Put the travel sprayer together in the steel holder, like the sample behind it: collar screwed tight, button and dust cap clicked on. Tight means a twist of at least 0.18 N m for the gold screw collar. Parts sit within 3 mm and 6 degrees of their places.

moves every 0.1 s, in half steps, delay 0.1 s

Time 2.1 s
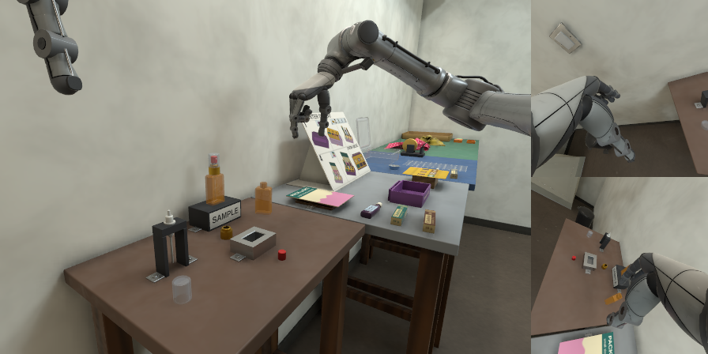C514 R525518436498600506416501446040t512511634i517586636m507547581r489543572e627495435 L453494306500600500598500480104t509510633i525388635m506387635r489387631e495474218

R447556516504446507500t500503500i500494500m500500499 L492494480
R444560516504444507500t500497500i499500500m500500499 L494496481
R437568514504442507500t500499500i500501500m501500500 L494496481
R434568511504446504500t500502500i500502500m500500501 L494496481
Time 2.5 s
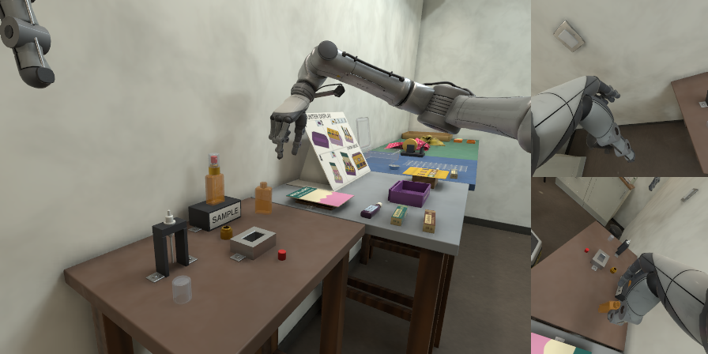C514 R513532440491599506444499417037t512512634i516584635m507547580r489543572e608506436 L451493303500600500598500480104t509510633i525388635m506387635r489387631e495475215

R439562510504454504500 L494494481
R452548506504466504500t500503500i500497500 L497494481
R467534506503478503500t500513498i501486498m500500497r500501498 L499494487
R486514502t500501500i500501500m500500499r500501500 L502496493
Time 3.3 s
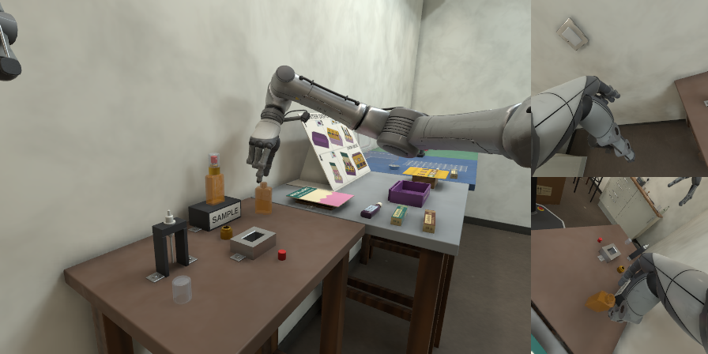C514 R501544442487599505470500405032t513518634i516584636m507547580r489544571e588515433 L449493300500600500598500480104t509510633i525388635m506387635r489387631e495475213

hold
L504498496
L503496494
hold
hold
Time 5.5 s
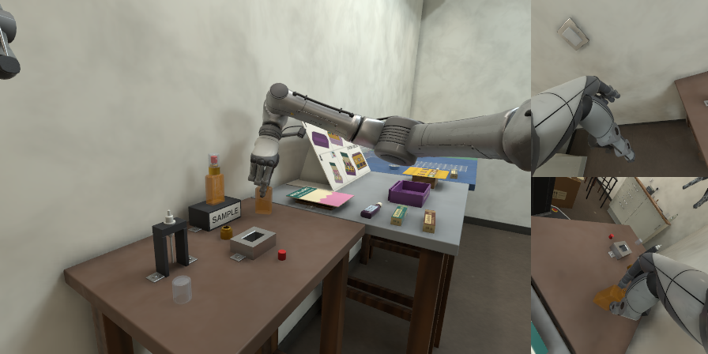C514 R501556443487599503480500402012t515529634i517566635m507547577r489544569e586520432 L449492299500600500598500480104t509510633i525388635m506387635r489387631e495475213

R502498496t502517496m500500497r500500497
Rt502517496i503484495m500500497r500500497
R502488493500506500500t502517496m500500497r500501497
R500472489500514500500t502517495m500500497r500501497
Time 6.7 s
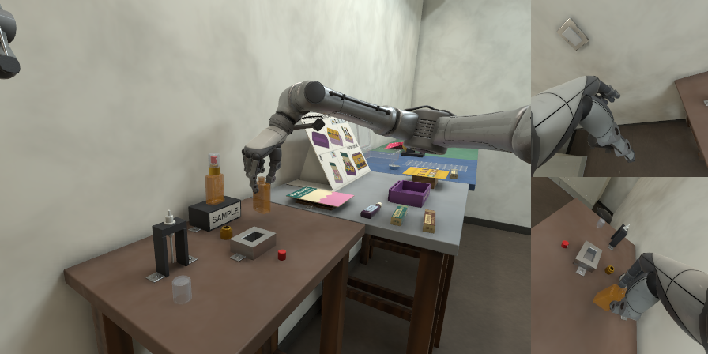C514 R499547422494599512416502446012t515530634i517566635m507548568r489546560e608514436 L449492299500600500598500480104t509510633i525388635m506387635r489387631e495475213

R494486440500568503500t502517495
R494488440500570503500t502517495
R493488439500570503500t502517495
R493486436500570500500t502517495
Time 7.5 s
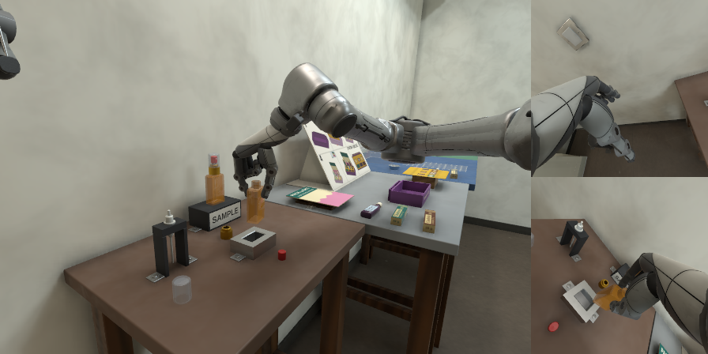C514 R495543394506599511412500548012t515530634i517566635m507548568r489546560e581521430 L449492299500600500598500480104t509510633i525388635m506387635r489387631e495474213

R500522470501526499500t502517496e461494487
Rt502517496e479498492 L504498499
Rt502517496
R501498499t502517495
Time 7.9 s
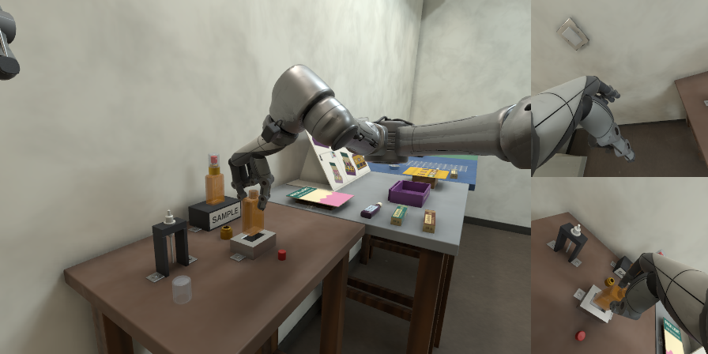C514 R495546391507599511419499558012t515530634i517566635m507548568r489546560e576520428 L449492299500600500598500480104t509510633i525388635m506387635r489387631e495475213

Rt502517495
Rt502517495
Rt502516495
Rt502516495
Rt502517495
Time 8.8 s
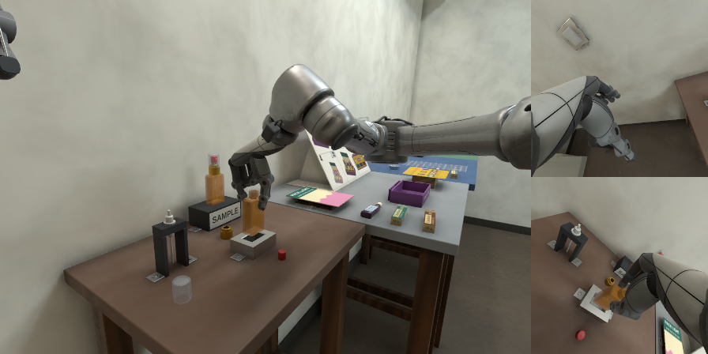C514 R495546391507599511418500558012t515530634i517566635m507548568r489546560e576520428 L449492299500600500598500480104t509510633i525388635m506387635r489387631e495475213

Rt502517495
R502498496500502500500t502517495
R501502499t502516495e496496498
R500508500t502516495e503490503
R500512500t502517495e503488503
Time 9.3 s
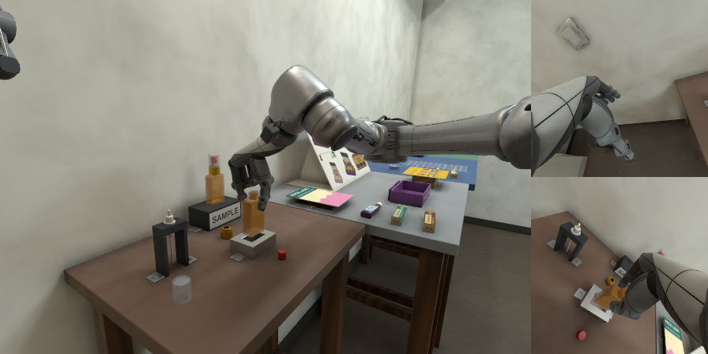C514 R495547391508599511419500559012t515530634i517566635m507548568r489546560e577519428 L449492299500600500598500480104t509510633i525388635m506387635r489387631e495475213

R501514499500500500500t501517496e501492501
R501518499t501517496e499500499
R503522497t501517496
R503522497t502517495
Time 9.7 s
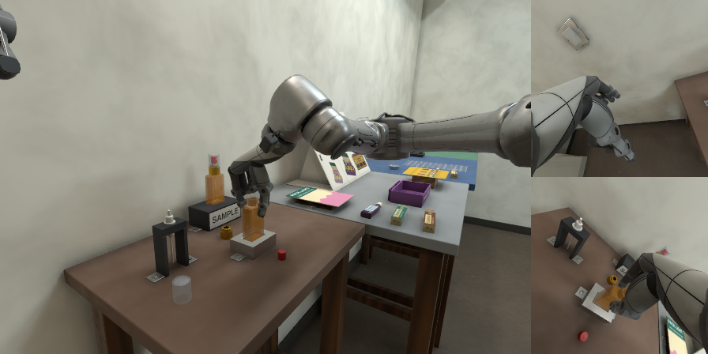C514 R495551391508599511419500559012t515530634i517566635m507548568r489546560e578519429 L449492299500600500598500480104t509510633i525388635m506387635r489387631e495475213

R501518499t502517495
R501512499t502517495
Rt501516495
Rt501516495
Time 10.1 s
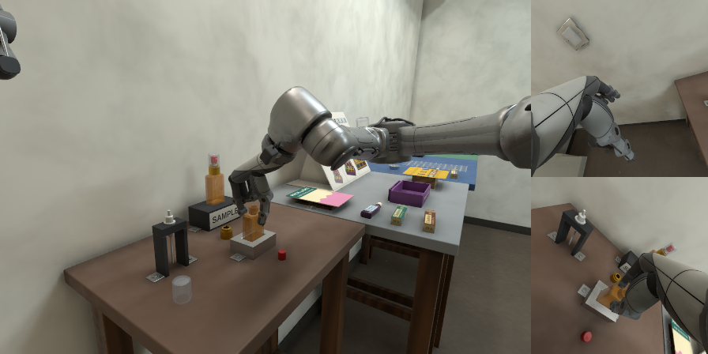C514 R495555391508599511419500559012t515530634i517566635m507548568r489546560e578520429 L449492299500600500598500480104t509510633i525388635m506387635r489387631e495475213

Rt501517495
Rt501517495
R501498499t501517496
Rt501513497i502487496
Rt500504499i500496499
Rt500499500i500501500
hold
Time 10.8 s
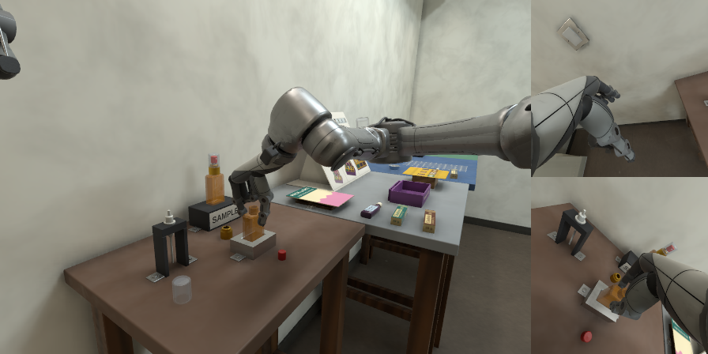C514 R495555391508599511419500559014t515528634i517568636m507548568r489546560e578520429 L449492299500600500598500480104t509510633i525388635m506387635r489387631e495475213

Rt500499500i500501500
hold
Rt500497500i500503500
Rt499493500i500509500m500499503r500499503
Rt499494500m500499505r500498506
Rt500498500m500500508r501497507
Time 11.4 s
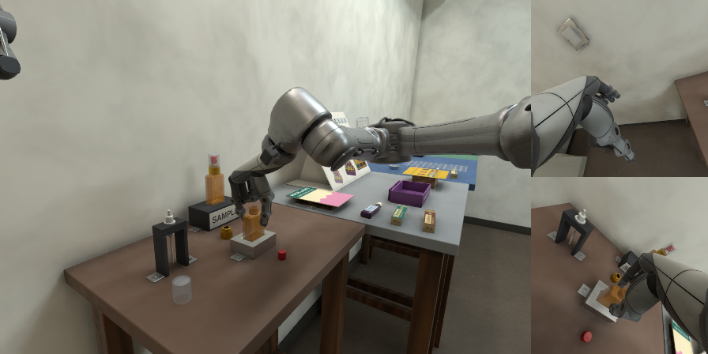C514 R495555391508599511419500559023t514522634i517576636m507547570r489545563e578520429 L449492299500600500598500480104t509510633i525388635m506387635r489387631e495475213

R502494496t500501500m500500507r500498507
R502470496t500502500m500500506
R499442496m500500504r500500503
R489420491499500501500e479438501
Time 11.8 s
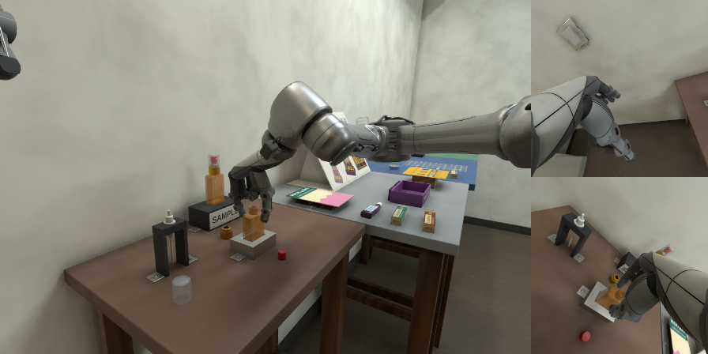C514 R495549391508599511419500559023t514524634i517578636m507547579r489543570e577518429 L449492299500600500598500480104t509510633i525388635m506387635r489387631e495475213

R474410483496500501500e470420497
R450424470493500504500e448438482
R430450459493500507500m500500501e429476467
R416478450493500507500e421502459
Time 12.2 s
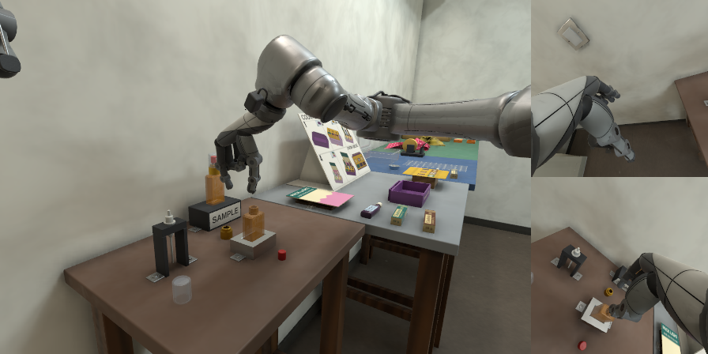C514 R485534385505600506419500559023t514524634i517578636m507547580r489543571e567506426 L449492299500600500598500480104t509510633i525388635m506387635r489387631e495474213

R413496447493500507500
R413504447493500507500
R416506450495500507500
R435512459497500506500
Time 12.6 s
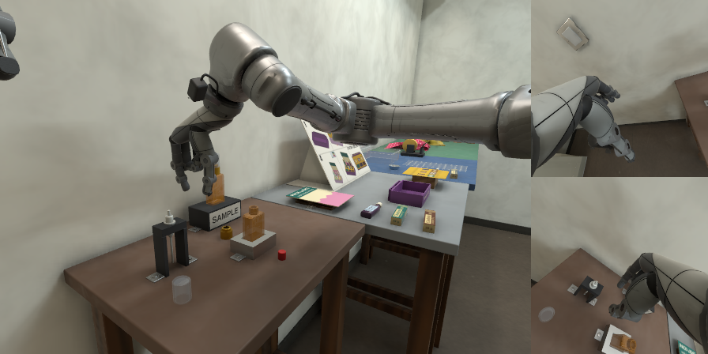C514 R466534374502600501419501559023t514524634i517578636m507547580r489543571e551508415 L449492299500600500598500480104t509510633i525388635m506387635r489387631e495474213

R456518470
R478514485498500504500
hold
hold
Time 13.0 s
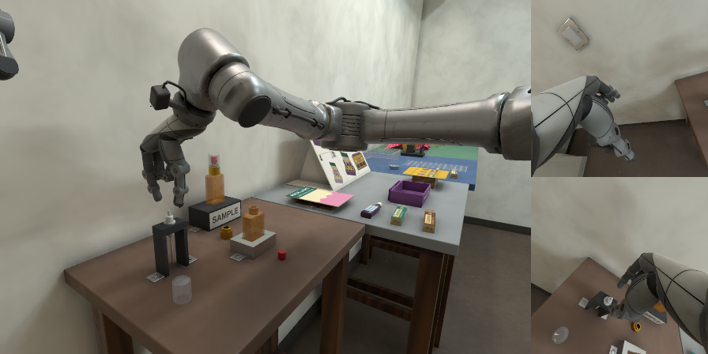C514 R459537371501600500419500559023t514524634i517578636m507547580r489543571e547510411 L449492299500600500598500480104t509510633i525388635m506387635r489387631e495474213

hold
R503506500t500501500i499498500
R503516500t501504500i500495500
R503524500i500494500
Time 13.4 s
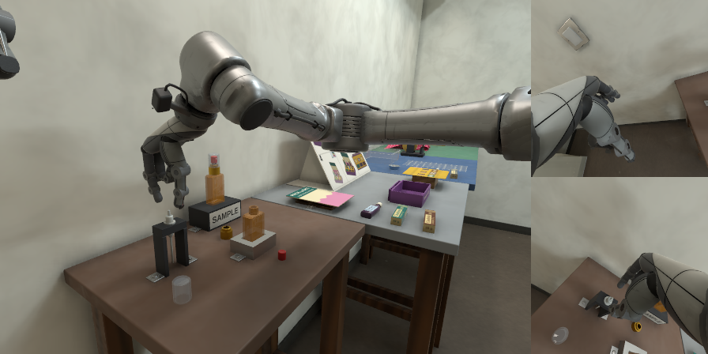C514 R460539371500600500419500559021t514525634i516576636m507547580r489543571e547511412 L449492299500600500598500480104t509510633i525388635m506387635r489387631e495474213

R503526500t501504500i500494500
R501522499t501503500i500494500
R501518499t500503500i500494500
R501512499t500503501i500494500
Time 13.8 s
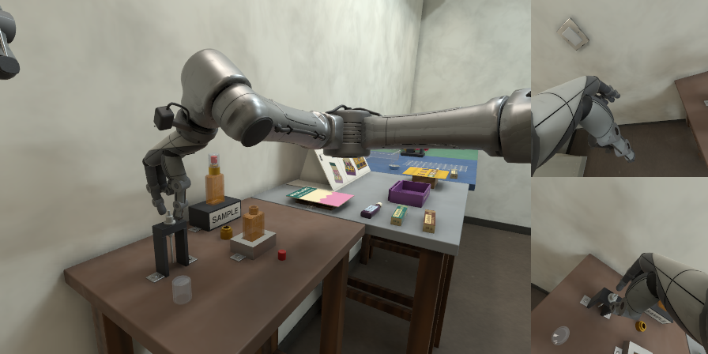C514 R460545371500600500419500559012t515530634i517567636m507547580r489543571e548514412 L449492299500600500598500480104t509510633i525388635m506387635r489387631e495474213

R501506499t501503501i501494500
Rt501504500i501494500
Rt501506500i501494500
Rt501506500i500494500
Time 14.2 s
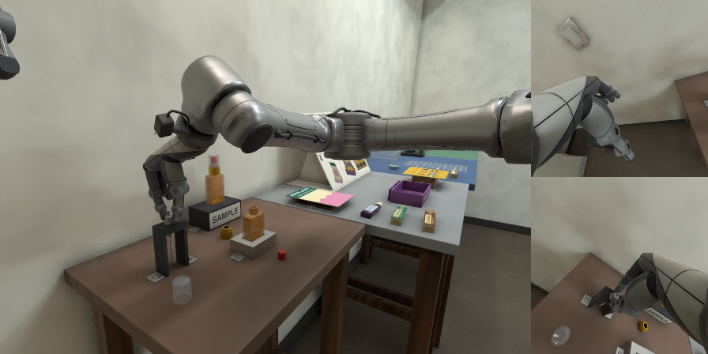C514 R460545371500600500419500559005t516534635i517562636m507547580r489543571e548515412 L449492299500600500598500480104t509510633i525388635m506387635r489387631e495474213

Rt501505500i500497500
Rt500504499i501494498m500500499
Rt501508497i502490496m500500497r500501498
Rt501509497i502489496m500500496r500500497
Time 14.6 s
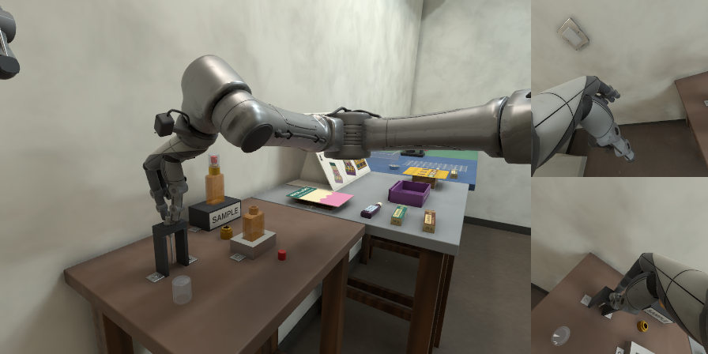C514 R459545371500600500419500559003t516535635i517560636m507547579r489543570e548515412 L449492299500600500598500480104t509510633i525388635m506387635r489387631e495474213

Rt501511497i502488497r500500497
R503494497t501511497m500500497r500500497
R503478497t501511497i502489496m500500497r500500497
R503458497t501511497m500500497r500500497
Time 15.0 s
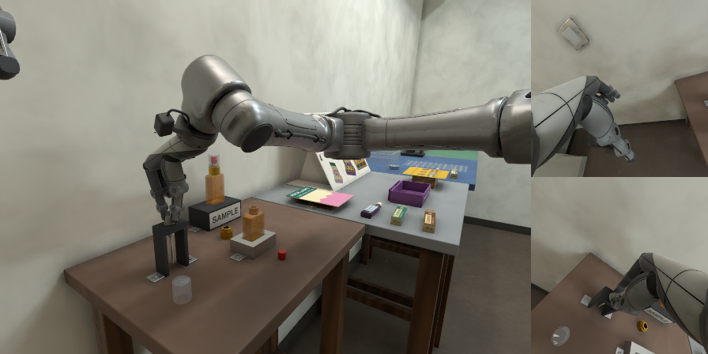C514 R459544371500600500419500559002t516536635i518559637m507548575r489544566e548514412 L449492299500600500598500480104t509510633i525388635m506387635r489387631e495474213

R503432497t501511497m500500497r500501497e492464497
R506416500e487450495
R517412506t501509498i501490497m500500497r500501497
R535424517t500506498i500493498r500501498
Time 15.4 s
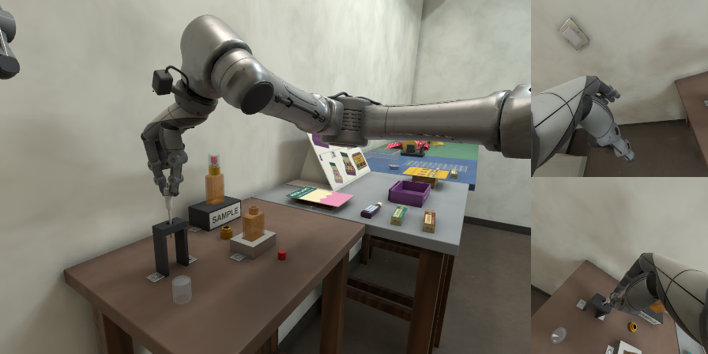C514 R461528372500600500419500559002t516536635i518560636m507548571r489545563e547505412 L449492299500600500598500480104t509510633i525388635m506387635r489387631e495475213

R560450532m500500499r500501500e547452539 Le497502506
R580478543m500500502r500500502e573460555
R591490549t501508498e585476557
R593494551t501509498i502492497
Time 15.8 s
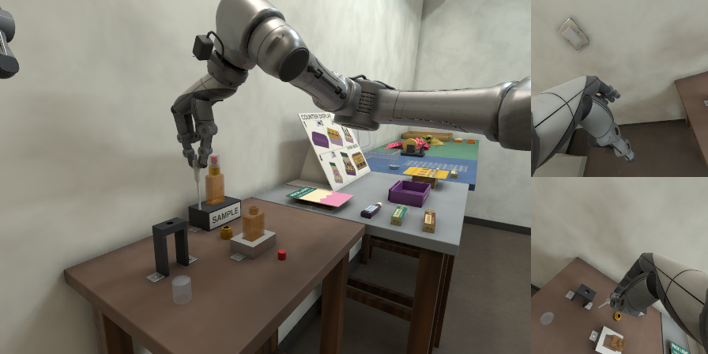C514 R476521380499600500419499559002t516535634i517560636m507548572r489545564e561497422 L449492299500600500598500480104t509510633i525388635m506387635r489387631e495474213

R590494548t501510498i502491497m500500499
R583494543t501510498i502490497r500501499
R567504534t501511497i501489496m500501497r500501498
R546512523t501510497i501488496
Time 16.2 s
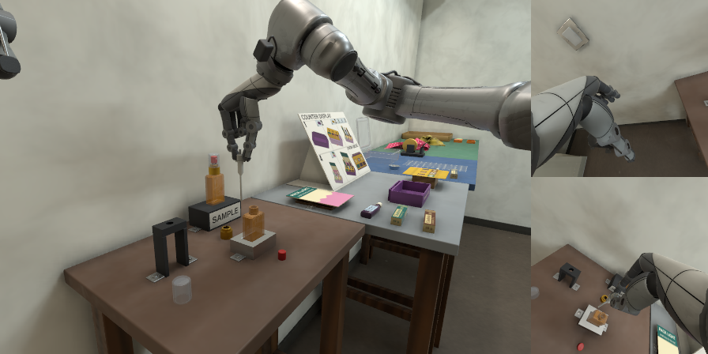C514 R493521389499600500419499559002t516536635i518560636m507548571r489546563e580494431 L449492299500600500598500480104t509510633i525388635m506387635r489387631e495475213

R522510509t501509498i501490497r500500498
R507504502t501506498i501493498r499500500
Rm500499502r500499502
Ri501493498m500499503
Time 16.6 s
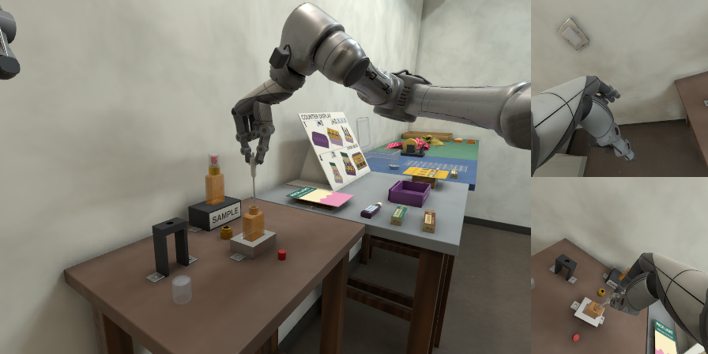C514 R495523391500600500419500559003t516535635i517559636m507548570r489546562e584494432 L449492299500600500598500480104t509510633i525388635m506387635r489387631e495475213

Rr500499502
hold
hold
R501504499500500503500
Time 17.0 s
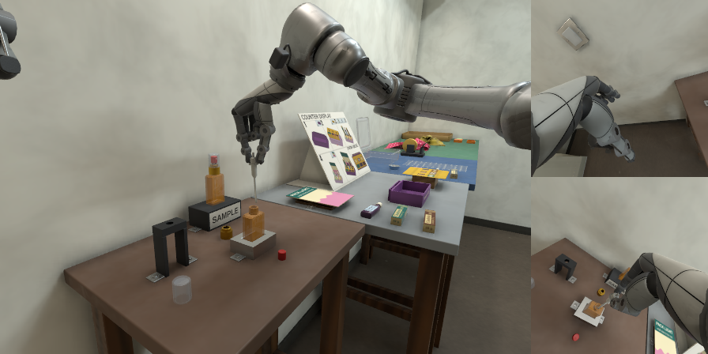C514 R496523391500600500419500559002t516535634i517560636m507548572r489545564e584494432 L449492299500600500598500480104t509510633i525388635m506387635r489387631e495475213

R503510500501500504500m500500501r500500501
R504516502501500504500
R503520500501500504500
R501530499
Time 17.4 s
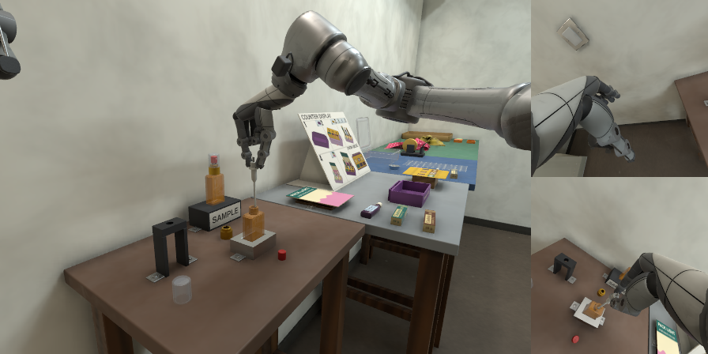C514 R496526392497600501419497559002t516535634i517560636m507548573r489545565e586496433 L449492299500600500598500480104t509510633i525388635m506387635r489387631e495475213

R501538499
R500544497
R502546496
R503538497
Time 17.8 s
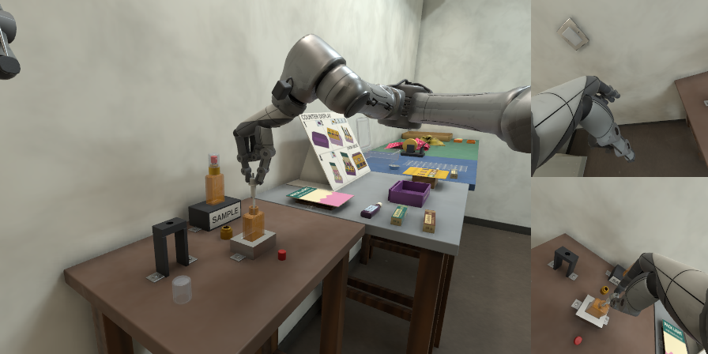C514 R495536392497600501419497559002t516535634i517560636m507548573r489545565e586500433 L449492299500600500598500480104t509510633i525388635m506387635r489387631e495475213

R503530497
R501522499
R501520499e499506501
R501518499
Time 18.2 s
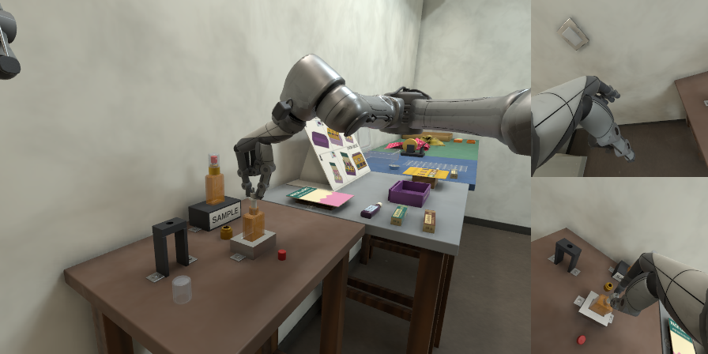C514 R496542392497600501419497559002t516535634i517560636m507548573r489545565e587503433 L449492299500600500598500480104t509510633i525388635m506387635r489387631e495475213

R501516499
R503512497
R501506499
R501502499
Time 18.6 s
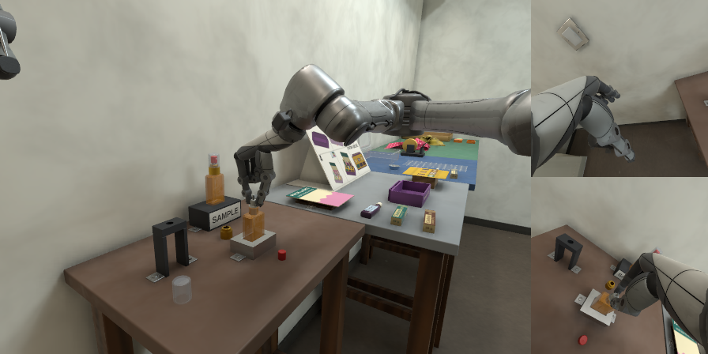C514 R496545392497600501419497559002t516535634i517560636m507548573r489545565e587504433 L449492299500600500598500480104t509510633i525388635m506387635r489387631e495475213

hold
hold
Rt500503500i501496499
Rt500501500i500500501
Rt500499500
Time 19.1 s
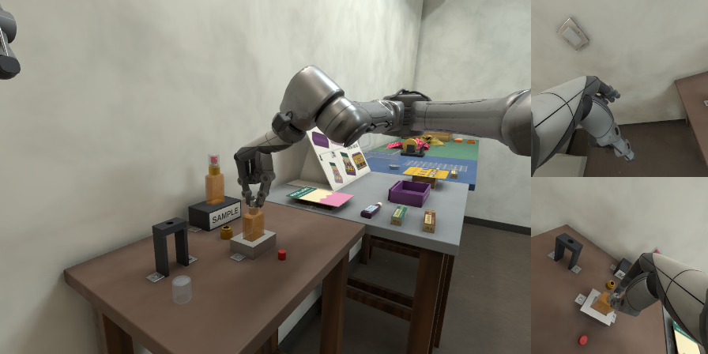C514 R495545392497600501419497559003t516534635i517560637m507548573r489545565e587504433 L449492299500600500598500480104t509510633i525388635m506387635r489387631e495475213

Ri500501500
Rt500499500
Rt500499500i500503500
Rt500496499i499509499
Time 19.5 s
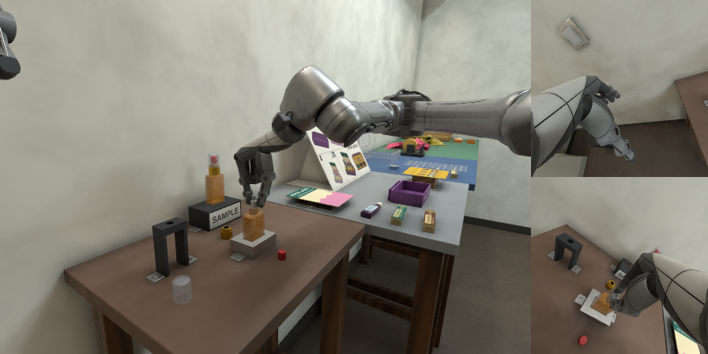C514 R495545392497600501419497559005t515532635i518558636m507548573r489545565e587504433 L449492299500600500598500480104t509510633i525388635m506387635r489387631e495475213

Rt499493499i498517498m500500504r500499503
Rt498490499i498519497m500499505r500499505
Rt498490500i499514499m500500502
Rt499490500i500509501m499500502r500500503
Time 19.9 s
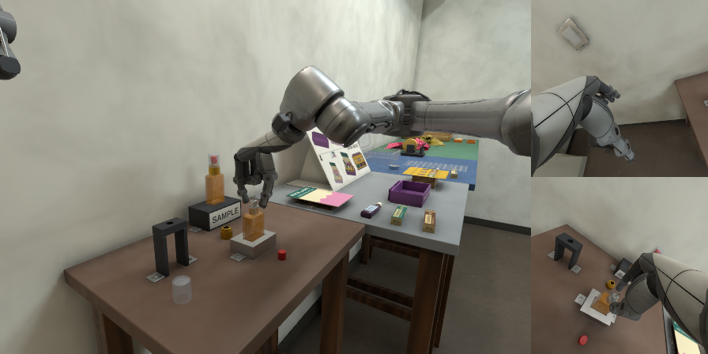C514 R496545392497600501419497559021t514524634i516576634m507547577r489544569e587504433 L449492299500600500598500480104t509510633i525388635m506387635r489387631e495475213

Rt498490500i500507501m499500502
Rt499493500m500500503
Rt500497500m500500502
Rt500501500
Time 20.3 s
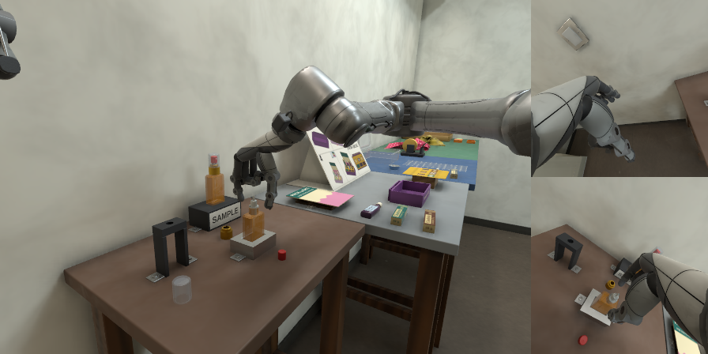C514 R496545392497600501419497559036t512513634i516584635m507547580r489544571e587504433 L449492299500600500598500480104t509510633i525388635m506387635r489387631e495475213

Rt500502500
R500484497500494500500t500503500
R496460501500482500500r501500501
R487450509500464500500
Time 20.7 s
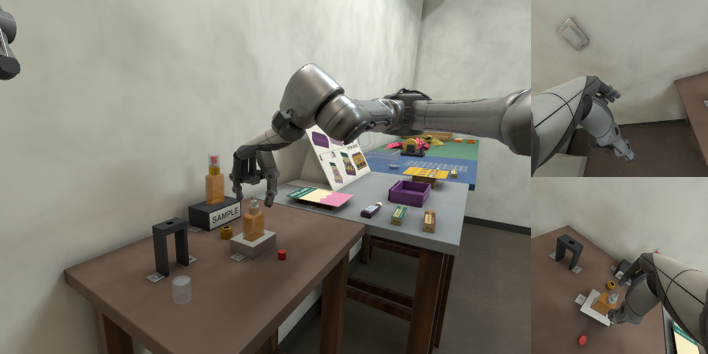C514 R495541392497600501416497554034t513516634i516585635m507547580r489544571e589502434 L449492299500600500598500480104t509510633i525388635m506387635r489387631e495475213

R474464519500444500500
R465484527500432500500
R463502528500428500500
R465514524500428500500
